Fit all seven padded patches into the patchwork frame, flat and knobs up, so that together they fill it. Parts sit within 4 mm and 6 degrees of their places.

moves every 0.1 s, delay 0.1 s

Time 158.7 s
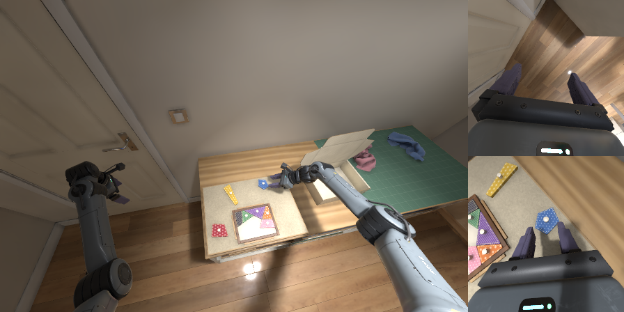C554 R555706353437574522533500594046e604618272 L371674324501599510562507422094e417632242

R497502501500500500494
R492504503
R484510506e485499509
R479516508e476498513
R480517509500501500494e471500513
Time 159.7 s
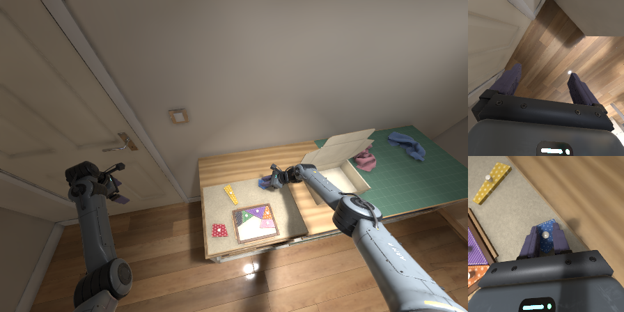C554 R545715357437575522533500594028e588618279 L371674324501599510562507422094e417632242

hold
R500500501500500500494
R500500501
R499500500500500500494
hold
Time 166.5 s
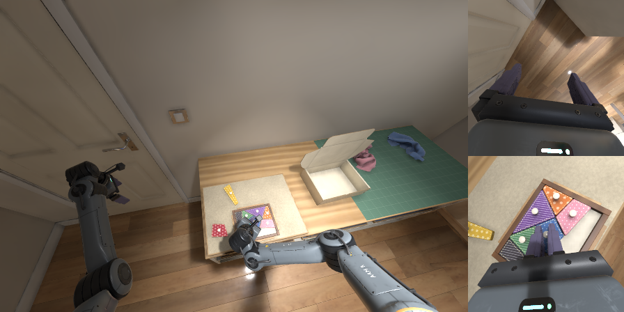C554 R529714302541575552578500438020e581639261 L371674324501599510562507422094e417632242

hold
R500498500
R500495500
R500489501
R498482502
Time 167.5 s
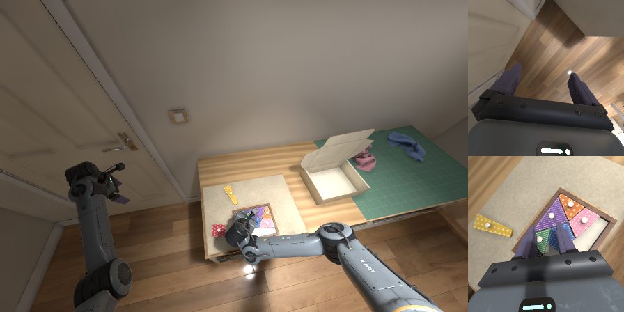C554 R520706310535575557585500447046e578637264 L371674324501599510562507422094e417632242

R465500528500488500500e478514486
R464500528500487500500e479511486
R465500529501487500500e479509488
R467500527501488500500
R470500523500489501500
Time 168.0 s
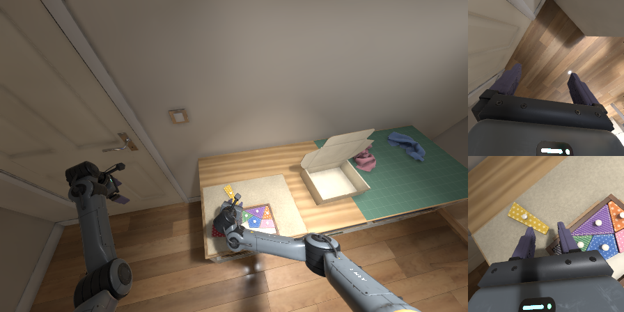C554 R501706326522575563595499468046e566643258 L371674324501599510562507422094e417632242

R478499517500491501500
R488500510
R494500504501498500500
hold
R500500500500499501500
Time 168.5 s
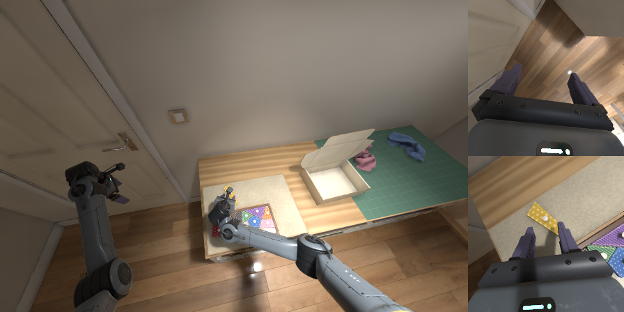C554 R494706331516574565597499476046e561643257 L371674324501599510562507422094e417632242

hold
R500500500
hold
R500500500
R501501502500500500494
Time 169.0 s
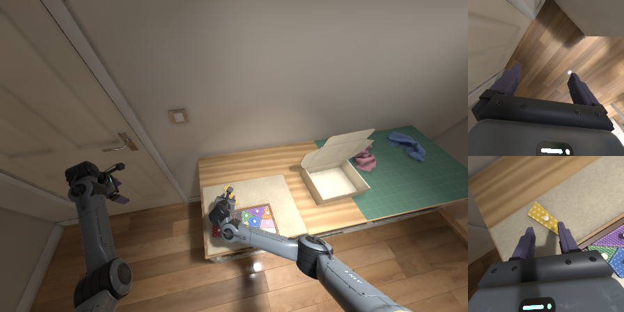C554 R494706331515575565597500477046e562643257 L371674324501599510562507422094e417632242

R502503505
R503507512
R504512520
R505516523
R504517519500500500494
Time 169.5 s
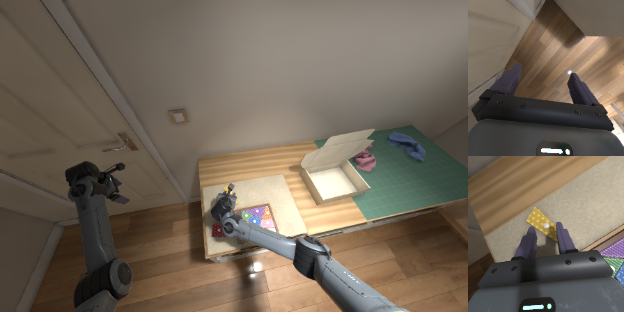C554 R496710338516575565597500477040e560643257 L371674324501599510562507422094e417632242

R503514513
R502509507500500500494
R501504502
R500501500500500500495
hold
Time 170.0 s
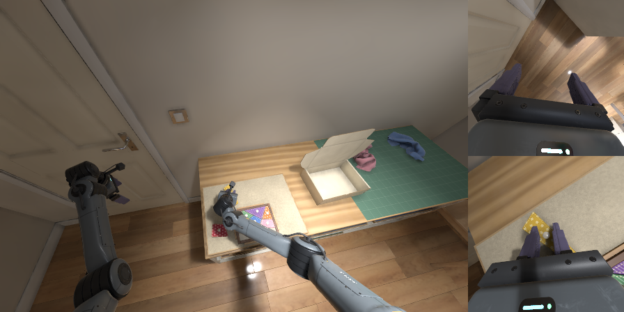C554 R498716343516575565597500476023e555643257 L371674324501599510562507422094e417632242

R500500500500500500494
hold
R500500500500500500494
hold
R500500500500500500496
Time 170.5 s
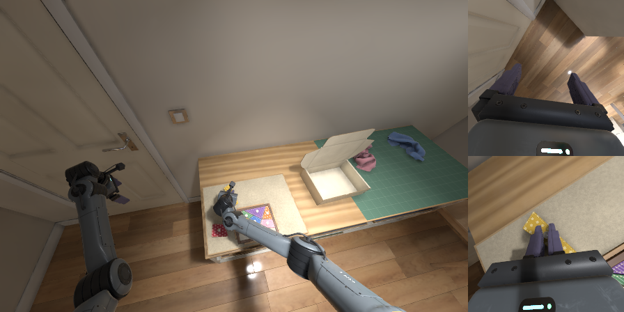C554 R498716343516575565597500476013e555643257 L371674324501599510562507422094e417632242

hold
R500498500500500500496
R500495500500500500504
R501489500
R501482499500499500500
R504481496500497500500
R508487490500493500500
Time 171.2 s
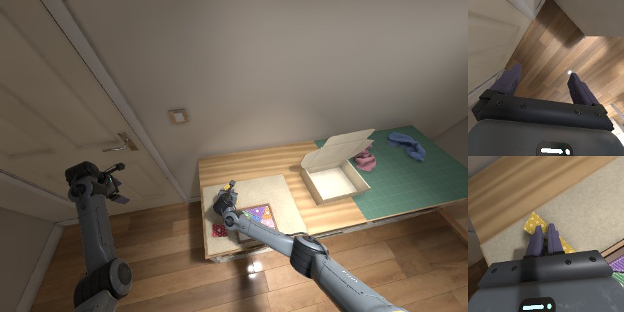C554 R498711342515575565597500477013e558643258 L371674324501599510562507422094e417632242

R513494483500489500500e537507489
R518498477500485500500e544507484
R520500474500483500500e550505481
R520500474500482500500
R520501474500482500500
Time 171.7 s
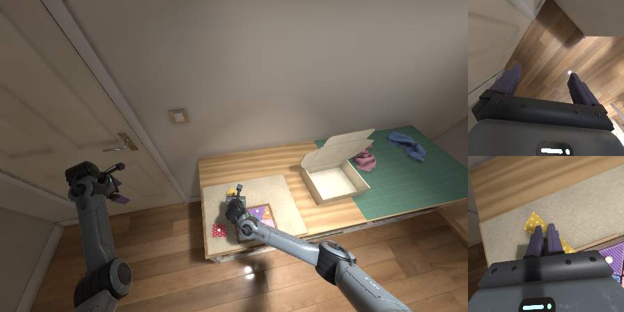C554 R505707332500575566600500500013e580646251 L371674324501599510562507422094e417632243

R520500474500483500500
R520500473500483501500
R520500472500482501500
R520501472500482500500
R520501473500482500500
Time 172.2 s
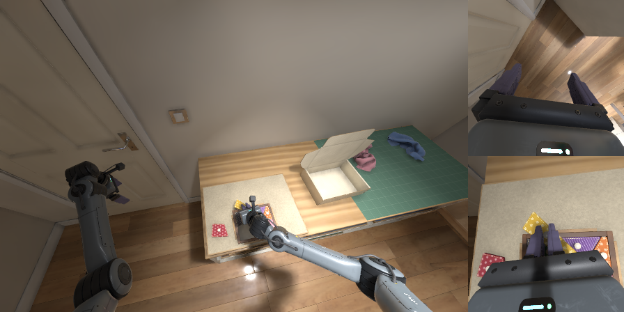C554 R516707317478574563594500533013e605641241 L371674324501599510562507422094e417632243

R520500473500482500500
R521500473500482500500
R521501473499482500500
R520501472499482500500
R519501474500484500500
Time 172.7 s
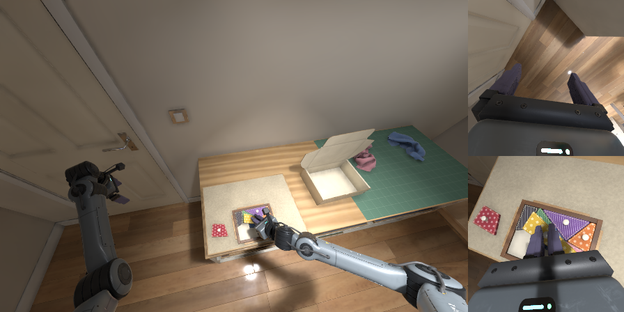C554 R529707300457575550575500566013e627625236 L371674324501599510562507422094e417632242

R517503477500486501500
R512506483500489501500
R507510490500493500500
R503510496
R501507499
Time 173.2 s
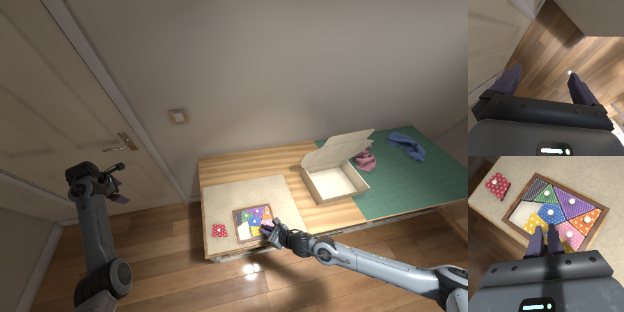C554 R535710290447574540560500580013e632619235 L371674324501599510562507422094e417632242

R500504500
hold
hold
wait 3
R499500501
R499501501
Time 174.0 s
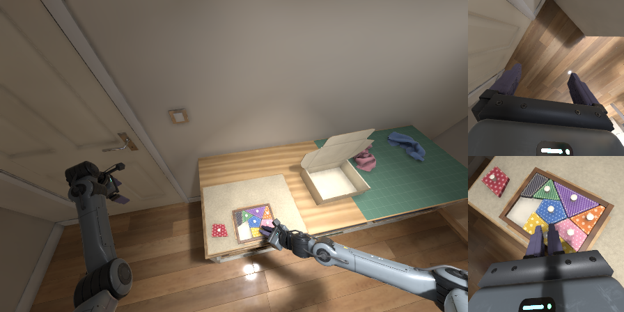C554 R535711290447574540560500580013e632620235 L371674324501599510562507422094e417632242

R499502501
R500503500
R500504500
R500504500
R500503500
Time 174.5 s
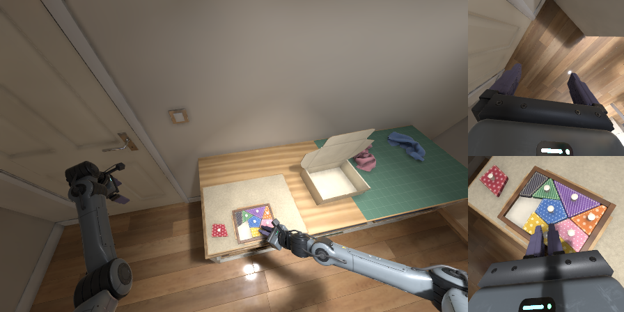C554 R535713290447574540560500580013e631621235 L371674324501599510562507422094e417632242

R500503500
R501503500
hold
R500501500
R500501500
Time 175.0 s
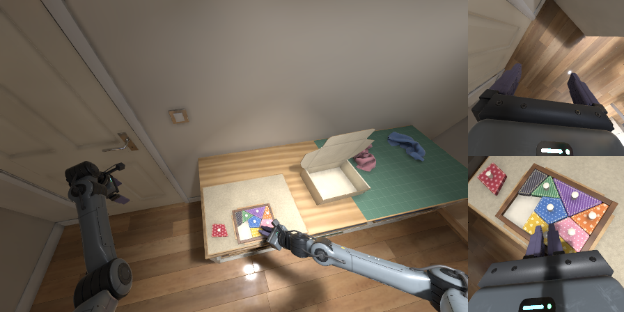C554 R535714290447574540560500580013e631622235 L371674324501599510562507422094e417632242

hold
hold
R500500501500500500510
hold
hold
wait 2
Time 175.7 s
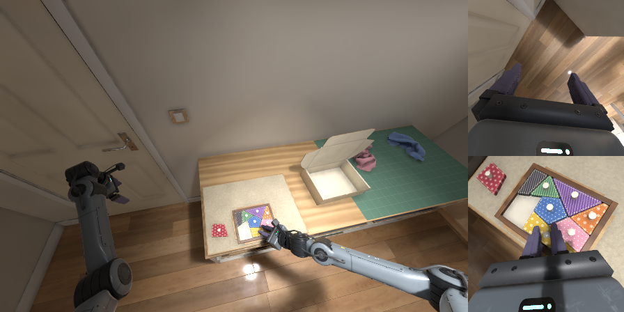C554 R535715291447574540560500580023e631622235 L371674324501599510562507422094e417632242

hold
R500498499
R500495499
R500489500
R499482500
R495481500500503500523
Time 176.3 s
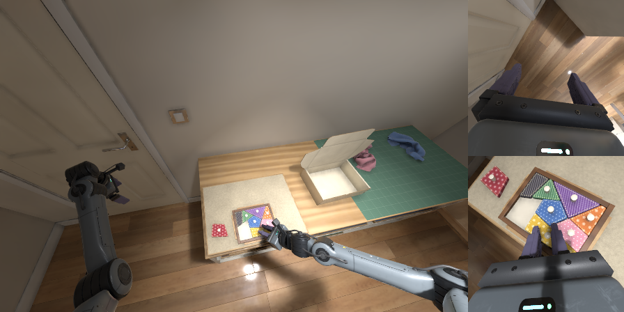C554 R535711290447574540560500580023e632620235 L371674324501599510562507422094e417632242

R487487498499506500500
R478493496499510500500
R472497496500514499500
R469500495500516499500
R467500494500516500500
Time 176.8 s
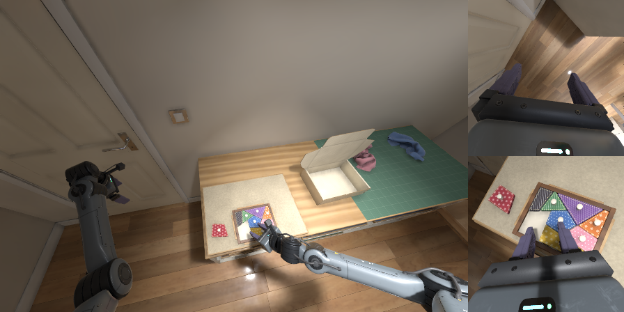C554 R525706289455575549574500568046e628626234 L371674324501599510562507422094e417632242

R468500494500517499500
R468500495499517499500
R468501495499517500500
R468500495500517499500
R468500494499516499500e443521514
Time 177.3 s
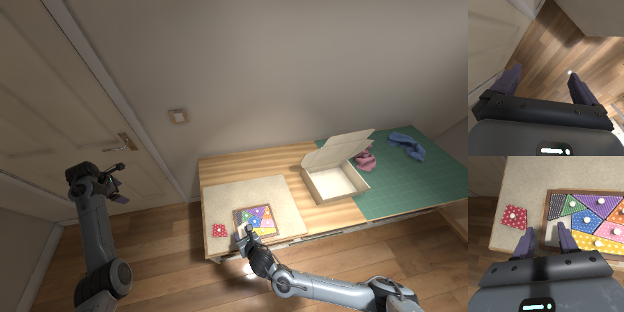C554 R505706286475576560593500538046e601647230 L371674324501599510562507422094e417632242

R468500494499516499500e441513527
R469500496500517499500e435507531
R468500495500517499500e431504523
R469500494499515500500e433495526
R471500493499513500500e442480545
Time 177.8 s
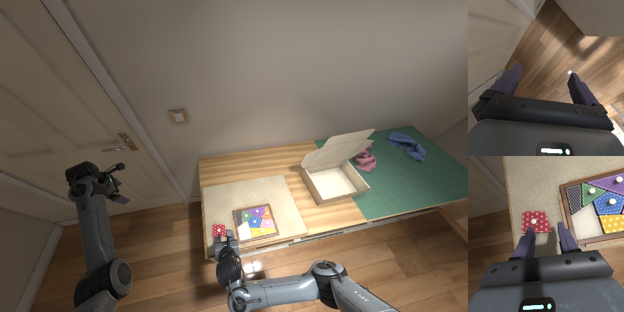C554 R489706283492578563599501511046e573651241 L371674324501599510562507422094e417632242

R482500499500511499500e458474546
R492499504501507499500e478483525
R498500501500503499500e492494508
hold
hold
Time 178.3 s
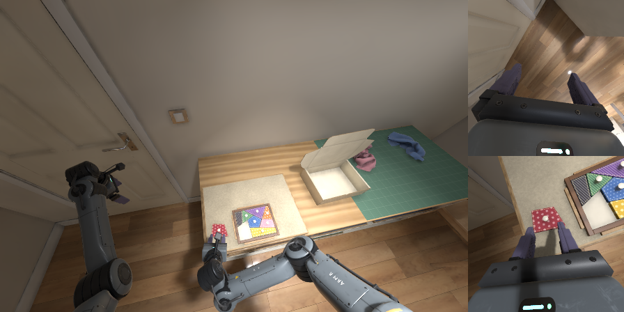C554 R482706282502578563600500497046e554643257 L371674324501599510562507422094e417632242

hold
hold
hold
R500502503500500500494
R500504508
R500510516e513510486
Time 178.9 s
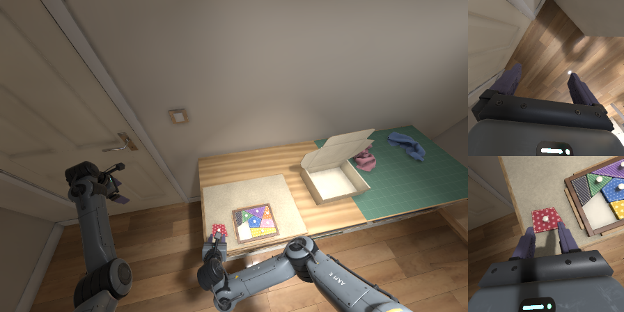C554 R482706283502578563600500498046e555643256 L371674324501599510562507422094e417632242

R499515523
R500517523500500501494
R501516517
R500512510500499500494
R500506504
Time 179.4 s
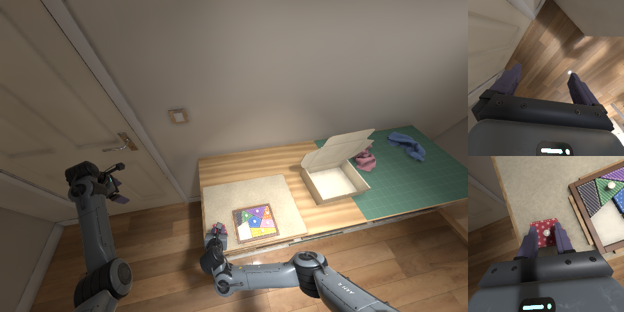C554 R482714293502578563600500497035e560649247 L371674324501599510562507422094e417632242

R500502501500500501494
hold
R500500500
R499500500500500500494
hold
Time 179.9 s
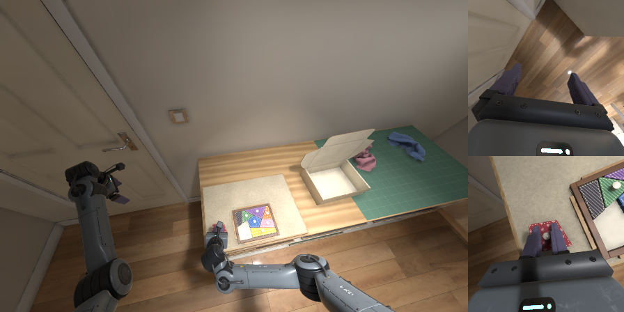C554 R482715294502578563600500497023e560650245 L371674324501599510562507422094e417632242

R500500500500500500494
hold
R500500500500500500496
hold
R500499500500500500496
R500496500500500500504
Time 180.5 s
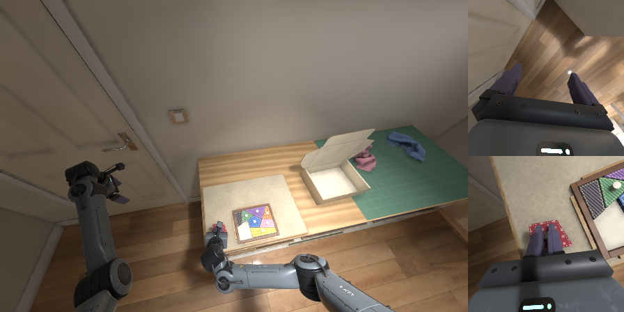C554 R482715294502578563600500497013e560650245 L371674324501599510562507422094e417632242

R500492500
R500486501501499500500
R501481501501498500500
R504483501500495500500
R505490500500491500500
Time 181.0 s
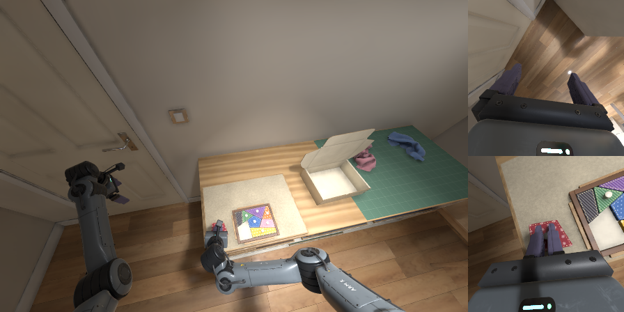C554 R482708294499577563600500501013e564647251 L371673324501599510562507422094e417632242

R508496499500487499500
R510499499500483500500
R511500500500482500500
R511500499500482500500e539502480
R509500499500481501500
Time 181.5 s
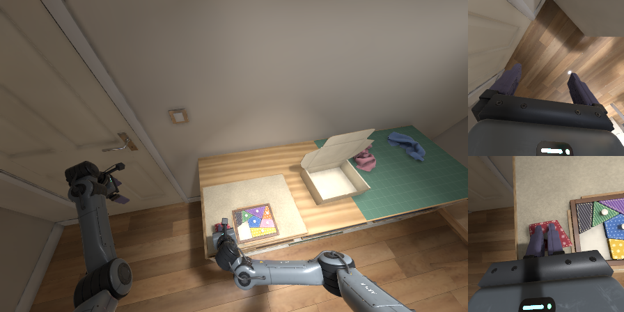C554 R488707294481578560595499531013e582648245 L371673324501599510562507422094e417632242

R510500498500481501500
R511500499500481500500
R511500500500481500500
R510500499499482501500
R511500498499482501500
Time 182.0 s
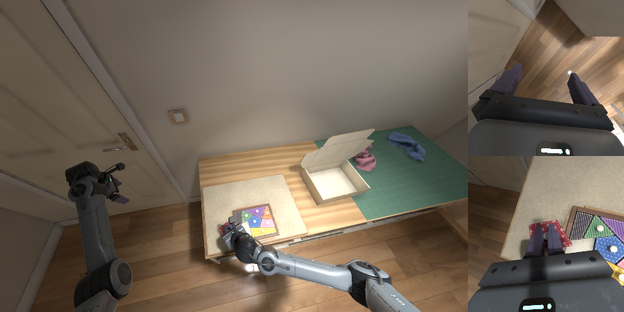C554 R493707293461578549578500563013e599645239 L371674324501599510562507422094e417632242

R511500498500481500500
R511501499500481500500
R510500499499481500500
R511500499499482500500
R511500499500482500500
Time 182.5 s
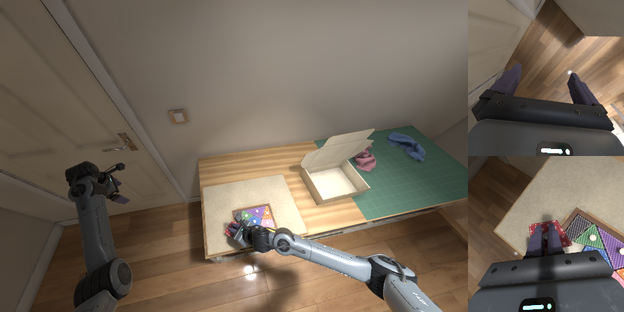C554 R499707292446578532551500586013e609637244 L371674324501599510562507422094e417632242

R511501498500481500500
R512500498500481500500
R511500499500482500500
R511500498499482500500
R511500498499481500500
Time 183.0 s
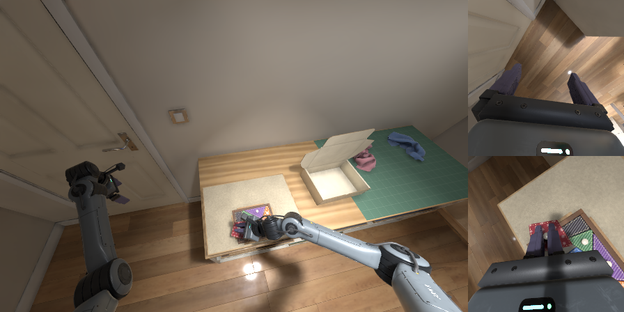C554 R506707291438578511518500598013e614630251 L371674324501599510562507422094e417632242

R512500499500481500500
R512500499500482500500
R511502498500484500500
R509504498500487500500
R505508499500491500500
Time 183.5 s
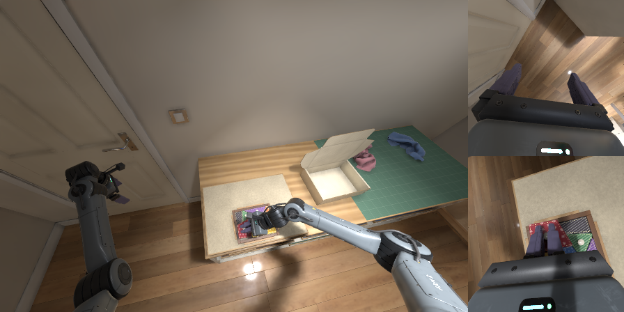C554 R512708290437577492486500599013e613626257 L371674324501599510562507422094e417632242

R502511499500495500500
R501510500
R501506500
R500502500
hold
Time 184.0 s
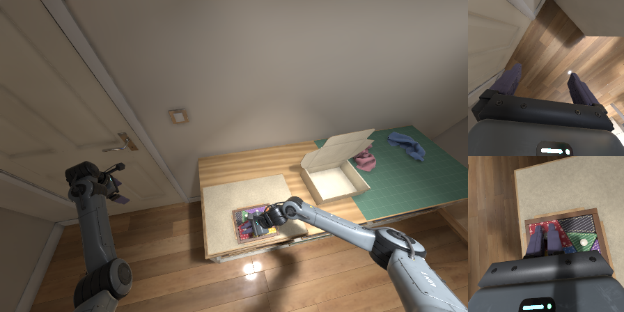C554 R513712289438577489482500598013e611627258 L371674324501599510562507422094e417632242

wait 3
R499501500
hold
R499501500
R499502500
R500503500
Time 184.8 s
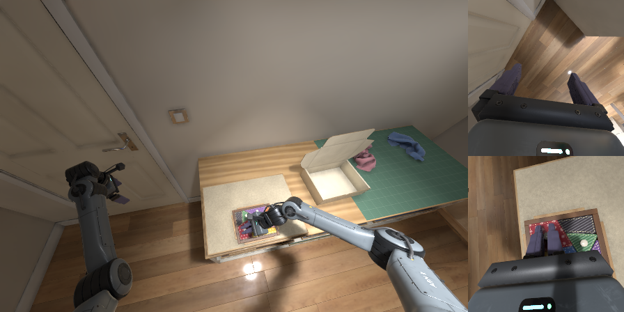C554 R512712289438577489482500598013e611627258 L371674324501599510562507422094e417632242

R500504499
R500504500
R500503500
R500503501
R501503500
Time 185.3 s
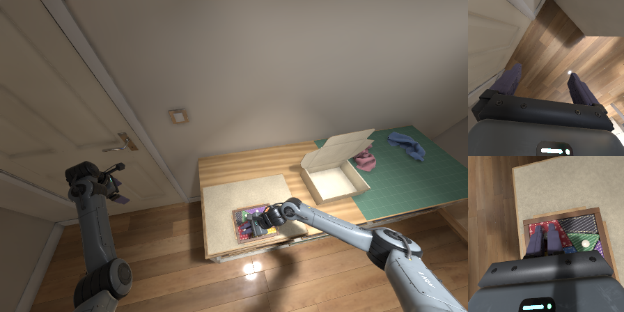C554 R512714289438577489482500598013e610628258 L371674324501599510562507422094e417632242

hold
hold
hold
R500500501500500500510
hold
hold
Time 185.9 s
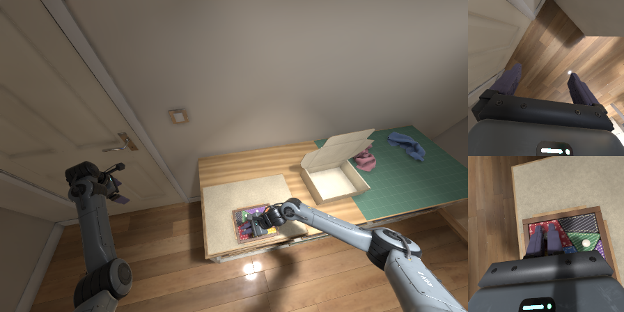C554 R512715290438577489482500598013e610628258 L371674324501599510562507422094e417632242

hold
hold
hold
R500498500
R500495499
R501484500
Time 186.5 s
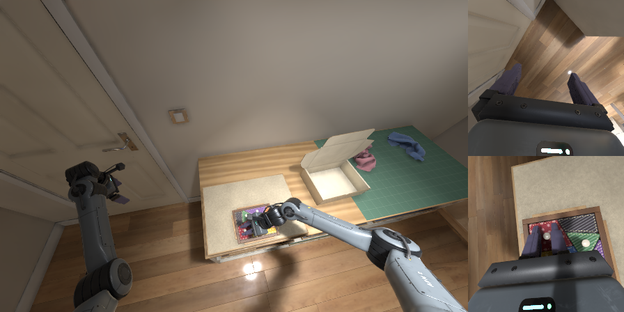C554 R512714290438577489482500598023e610628258 L371674324501599510562507422094e417632242

R502470500500501500500e511492499
R507459501500503500523
R515455501499506499500
R524460502499510499500
R531473502500514500500
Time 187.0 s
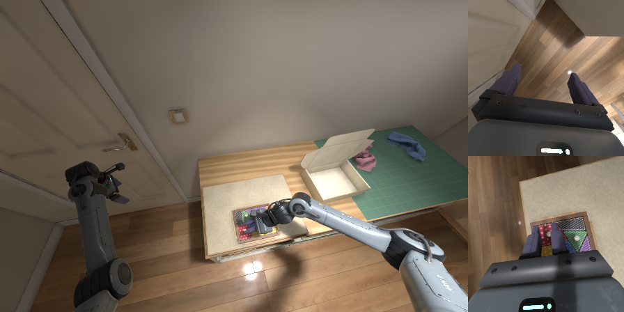C554 R516697290438578492487500599023e619621257 L371674324501599510562507422094e417632242

R536486502500516500500
R538495502500516500500
R538499503500516500500
R538500503500516500500
R536500503500515500500
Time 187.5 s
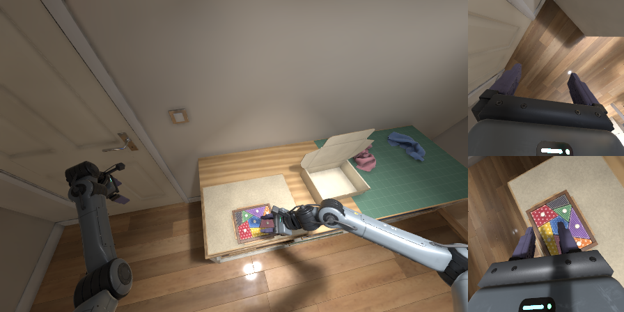C554 R537689291439578512519500598046e638605242 L371674324501599510562507422094e417632242

R532500503500514499500
R523501502500510499500
R513501501500506500500
R506500500
hold
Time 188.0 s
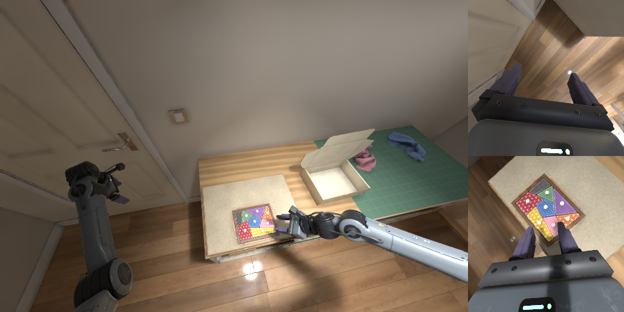C554 R550689292443579523537500593046e643597237 L371674324501599510562507422094e417632242

hold
hold
hold
hold
hold
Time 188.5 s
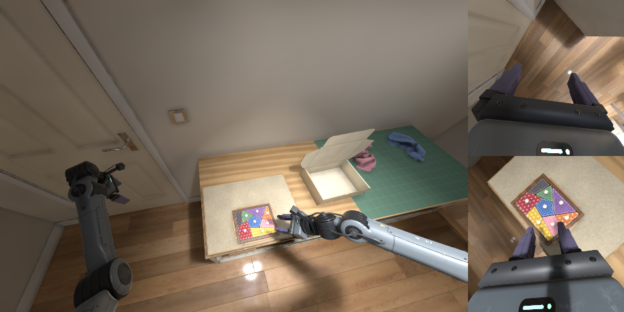C554 R551689292443579523538500593046e643597237 L371674324501599510562507422094e417632242

hold
hold
hold
hold
hold
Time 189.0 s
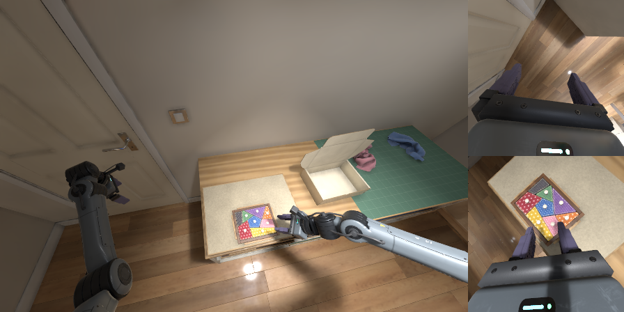C554 R551689292443579523538500593046e643597237 L371674324501599510562507422094e417632242

done
